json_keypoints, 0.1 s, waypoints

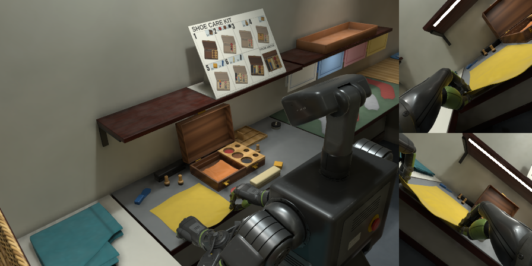R 419 -55 31, 53 12 -84, 83 15 54, 0, tips 15 39 126, 24 49 125, 6 49 126, -10 41 57, -21 41 52. L 421 158 29, 53 -1 -85, -85 -3 -53, 0, tips 16 -38 124, 24 -49 125, 4 -46 124, -10 -42 57, -22 -41 51. Base. Camera -331 658 913, 69 -54 -48, -64 -77 -6
{"right": {"points": [355.3, -70.1, 131.2, 410.7, -56.8, 25.1, 427.2, -53.9, 36.0], "thumb": [14.9, 38.8, 125.6], "index": [23.8, 49.3, 125.4], "middle": [5.8, 49.2, 126.4], "ring": [-10.0, 40.8, 57.2], "little": [-21.4, 40.9, 51.8]}, "left": {"points": [357.2, 159.2, 130.6, 412.0, 158.1, 23.4, 429.0, 158.7, 33.9], "thumb": [15.9, -38.1, 123.9], "index": [23.9, -49.4, 125.2], "middle": [4.2, -46.2, 123.7], "ring": [-9.7, -41.6, 56.8], "little": [-21.8, -41.3, 51.3]}, "base": [0.0, 0.0, 0.000]}

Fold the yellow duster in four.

{"right": {"points": [364.6, -68.6, 147.1, 405.4, -56.5, 34.5, 423.2, -53.3, 43.1], "thumb": [16.0, 54.7, 120.7], "index": [21.7, 43.4, 122.7], "middle": [5.2, 41.3, 122.4], "ring": [-9.5, 40.2, 57.4], "little": [-21.1, 40.9, 51.5]}, "left": {"points": [366.8, 161.3, 146.8, 408.0, 157.3, 33.7, 426.1, 157.6, 42.1], "thumb": [17.0, -55.9, 117.0], "index": [21.5, -41.5, 122.0], "middle": [5.2, -40.8, 120.7], "ring": [-10.7, -42.6, 55.8], "little": [-21.6, -41.8, 50.9]}, "base": [0.0, -0.3, 0.000]}
